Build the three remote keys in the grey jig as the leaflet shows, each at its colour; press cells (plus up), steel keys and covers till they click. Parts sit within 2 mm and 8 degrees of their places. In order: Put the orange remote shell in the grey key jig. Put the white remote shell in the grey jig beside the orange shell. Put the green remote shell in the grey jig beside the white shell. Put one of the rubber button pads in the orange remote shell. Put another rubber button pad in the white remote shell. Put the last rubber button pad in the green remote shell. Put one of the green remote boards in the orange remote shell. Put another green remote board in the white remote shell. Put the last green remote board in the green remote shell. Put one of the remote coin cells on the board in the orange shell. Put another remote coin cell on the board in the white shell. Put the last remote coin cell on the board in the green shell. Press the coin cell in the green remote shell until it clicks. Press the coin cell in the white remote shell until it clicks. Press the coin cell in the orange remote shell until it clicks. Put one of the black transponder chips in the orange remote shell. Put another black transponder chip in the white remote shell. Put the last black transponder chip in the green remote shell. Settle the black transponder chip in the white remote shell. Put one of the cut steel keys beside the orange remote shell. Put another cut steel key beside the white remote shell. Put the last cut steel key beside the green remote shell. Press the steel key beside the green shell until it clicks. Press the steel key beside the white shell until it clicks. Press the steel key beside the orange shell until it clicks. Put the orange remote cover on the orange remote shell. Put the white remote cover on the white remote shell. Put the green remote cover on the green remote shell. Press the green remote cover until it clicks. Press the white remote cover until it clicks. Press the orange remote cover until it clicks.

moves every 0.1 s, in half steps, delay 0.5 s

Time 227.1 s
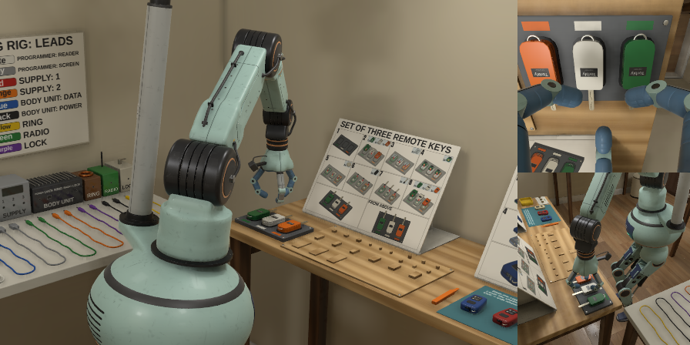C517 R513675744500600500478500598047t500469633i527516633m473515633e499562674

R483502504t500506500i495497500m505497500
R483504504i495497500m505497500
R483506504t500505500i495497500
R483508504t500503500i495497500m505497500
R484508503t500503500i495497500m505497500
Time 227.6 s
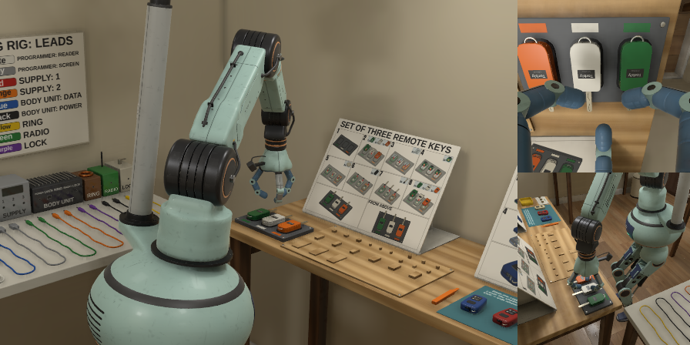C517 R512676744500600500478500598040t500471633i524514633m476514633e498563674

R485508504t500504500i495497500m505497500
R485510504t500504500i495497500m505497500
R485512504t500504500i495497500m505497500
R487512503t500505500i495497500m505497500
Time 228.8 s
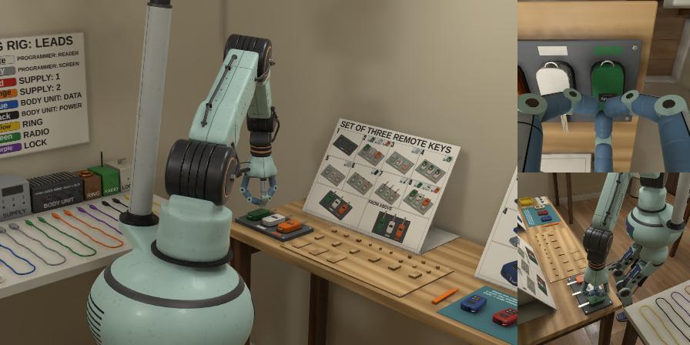C517 R502681747500600500478500598003t500488632i507504633m493504633e493566678

R500520500
R500530500
R500536497
R500534497t500508495i487494491m513494491
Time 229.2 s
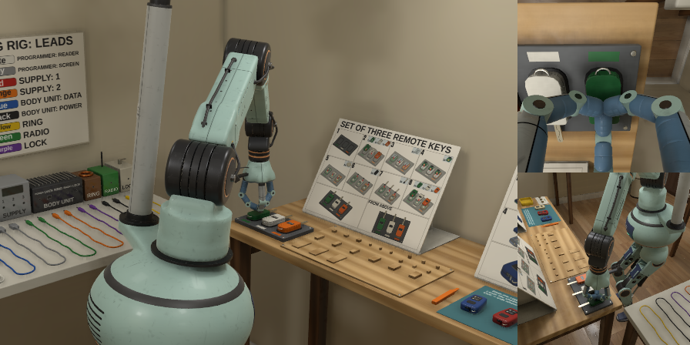C517 R501685747500600500478500598000t500492634i507504634m493504634e493568679

Rt500513491i480490484m520490484
Rt500515489i477488480m522488480
R499518496i478488481m522488481
R499494496
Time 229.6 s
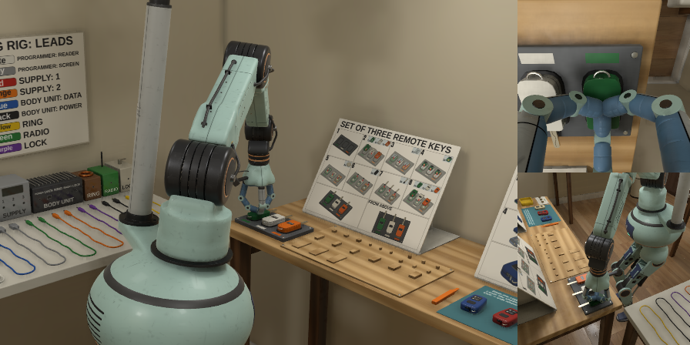C517 R501687748500600501478499598000t500492632i507502633m493502633e493570680

R513482484
R535478463t500515488
R547488450m522489479
R548502452
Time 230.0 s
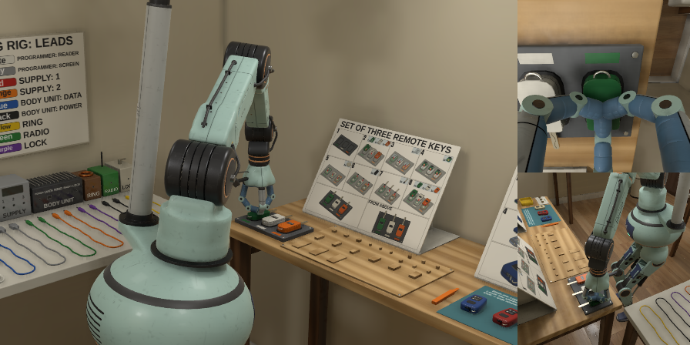C517 R501688748500600501478499598000t500493630i505502631m494502631e493570680

R536510465
R516514482
R502522496
R500532500t500512491i482491484m518491484
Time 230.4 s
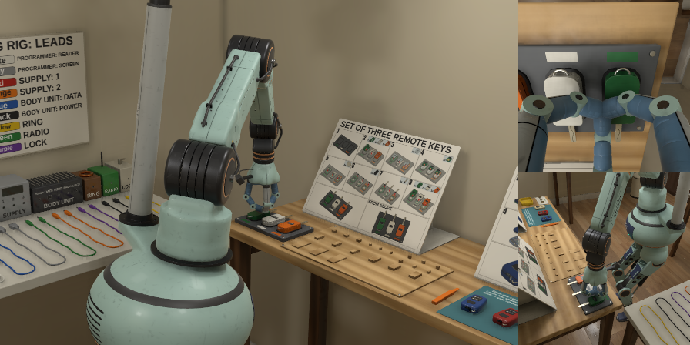C517 R506685742500600501478499598000t500493632i505502632m495502632e495566677

R500532500
R500532500t500516489i478489480m522489480
hold
hold
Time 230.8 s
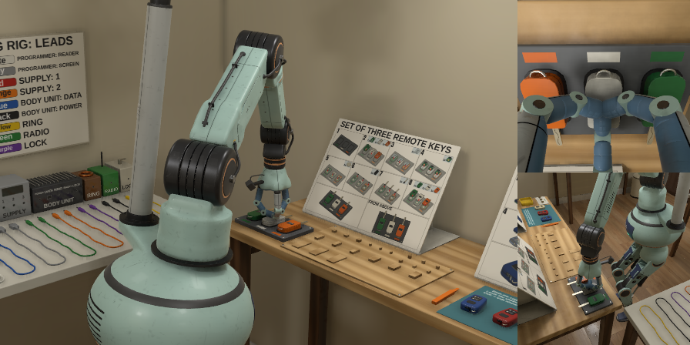C517 R512687736500600501478499598000t500493632i505502632m495502632e500563674

R499518498
R499496498
R513484487
R533480465t500515488m522488479
R546486449
R547500450
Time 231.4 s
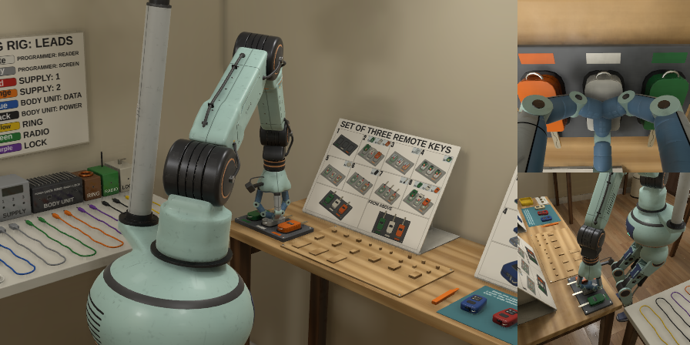C517 R512688736500600501478499598000t500493631i505502631m495502631e500564675

R536510465
R517516483
R503522495
R499532498t500511491i482491484m518491484
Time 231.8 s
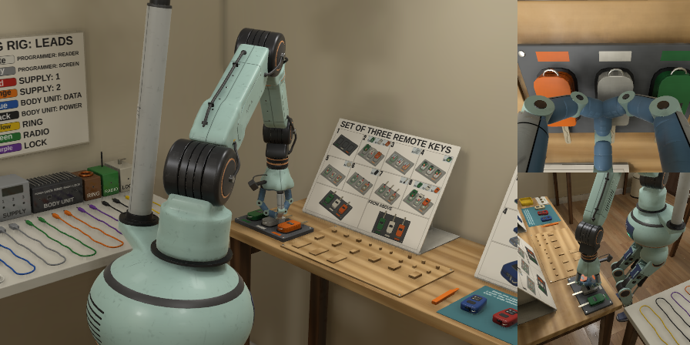C517 R515685732500600500478500598000t500493632i505502633m495502633e501561672

R499534498t500512491i482490484
Rt500515488i478488479m522489479
Ri478489480m522489480
R499530498
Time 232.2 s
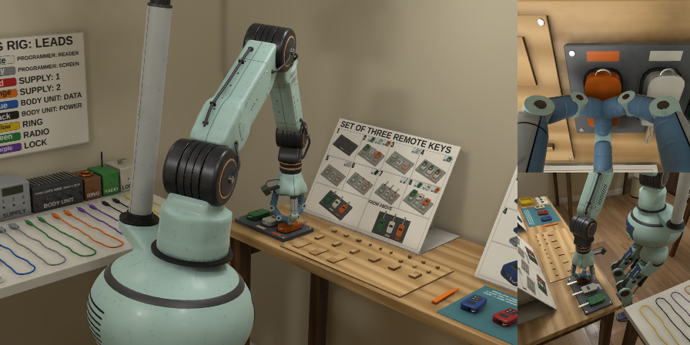C517 R522686725500600501478499598000t500493632i505502633m495502633e506559669

R499518498
R499496498
R496470514
R492446538
R488444551
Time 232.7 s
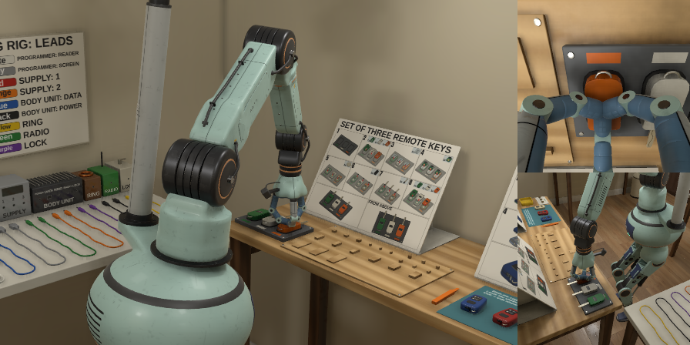C517 R522688725500600501478499598000t500493631i505502631m495502631e506560669

R486458558
R489476546
R495490522
hold
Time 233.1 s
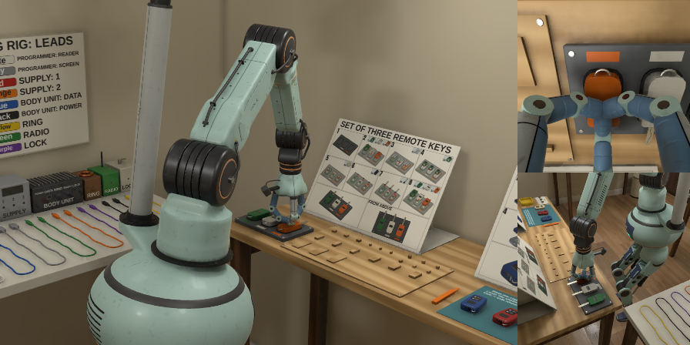C517 R522685726500600500478500598000t500493632i505502632m495502632e505558669

R500500500500500500500t500512491i482491484m518491484
Rt500507494i487494490m513493490
Rt500503497i493497495m507496495
R500498500t500500498i496498496m504498496
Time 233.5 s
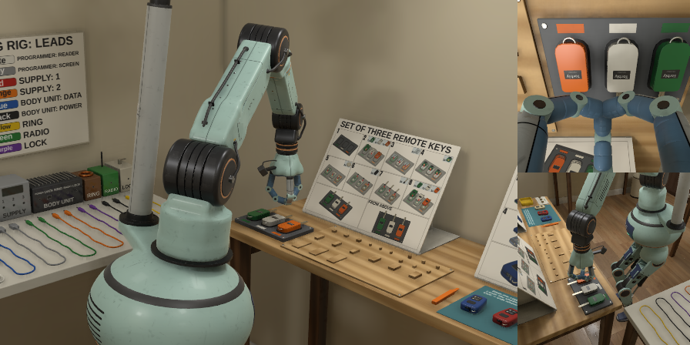C517 R520676736500600500478500598000t500493632i505502632m495502632e502559671

R500490500t500490502i507505499m492504499
R500482500t500479501i520512500m480512500
R499482498t500477501i523514501m477514500
R497482500m482511501
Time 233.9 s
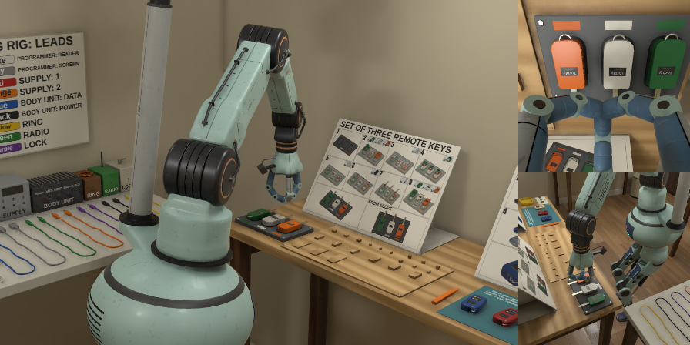C517 R520675737500600500478500598000t500493632i505502632m495502632e502559671

R497482500
R498482501i503502500m497502500
R497482500m500501500
R496482501
